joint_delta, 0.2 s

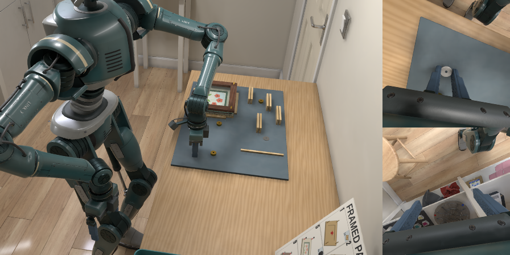R joints 71 87 -123 129 -130 54 -123, 222 -352 16, 0 -1 -100, 1 100 -1, 110. L joints 75 21 -111 101 -110 67 -74, 369 51 21, 0 0 -100, -32 95 0, 22. Torso joints 458. Base. Camera 702 -1020 1003, -25 75 -61, 94 34 4

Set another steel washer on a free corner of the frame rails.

R500501500501500501500500 L517525504524511508492478 B500500500
